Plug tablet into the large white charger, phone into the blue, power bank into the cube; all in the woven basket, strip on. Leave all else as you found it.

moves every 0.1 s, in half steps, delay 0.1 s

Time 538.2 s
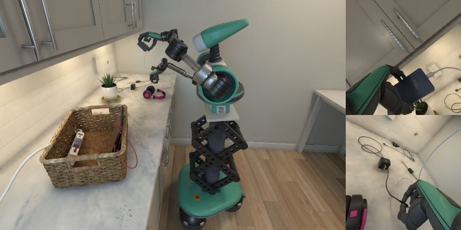C528 R459635641496600504424495565000t518536606i519554608m507545562r490542556l478542551e554624648 L448550605432573506572569492065t514495624i524415625m506415625r490457556l478458551e503543515

R491502480500464500500
R490508478500464500500
R491516476500464500500
R492526473500466500500
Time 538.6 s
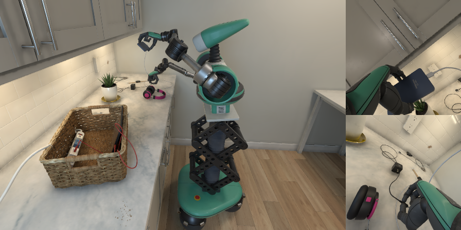C528 R456636637496600503409495542000t518536606i519554608m507545562r490542556l478542551e556623649 L448550605432573506572569492065t514495624i524415625m506415625r490457556l478458551e503543515

R492532473500468500500
R493528481498480501500
R498520490498492501500
R501516497
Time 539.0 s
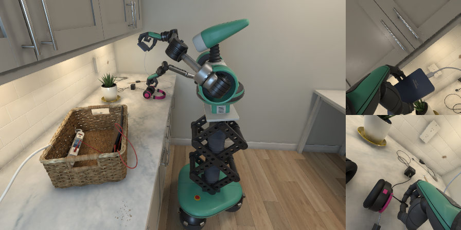C528 R455642632495600501403495524000t518536606i519554608m507545562r490542556l478542551e558624648 L448550605432573506572569492065t514495624i524415625m506415625r490457556l478458551e503543515

R500516500501498502500
R500516500
R501518497500500500500
R501516497
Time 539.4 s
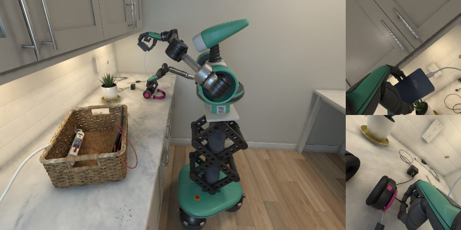C528 R455646632495600501403494523000t518536606i519554608m507545562r490542556l478542551e560625647 L448550605432573506572569492065t514495624i524415625m506415625r490457556l478458551e503543515

R500516500
hold
hold
hold
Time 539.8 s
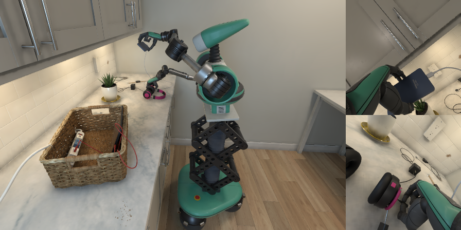C528 R455649632495600501403495523000t518536606i519554608m507545562r490542556l478542551e560626647 L448550605432573506572569492065t514495624i524415625m506415625r490457556l478458551e503543515

R503500505500512500500
R504500514500526500500
R506500517500532500500
R506500517500530500500
